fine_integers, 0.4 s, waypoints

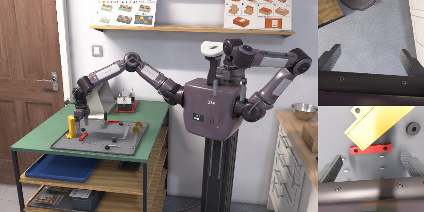R 379 -646 68, 0 0 -100, -90 -44 0, 110. L 259 164 384, 0 0 -100, 0 100 0, 110. Base. Camera 1506 655 779, -78 -53 -33, -57 82 2
37921,-64572,6837,26670,-16601,-61,10959,25927,16435,38413,-10,-31391,-1,11000,0,0,0

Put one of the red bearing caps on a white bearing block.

37904,-64324,2323,26669,-16599,-61,11000,25923,16436,38412,-13,-31393,10,11000,1,-2,-2
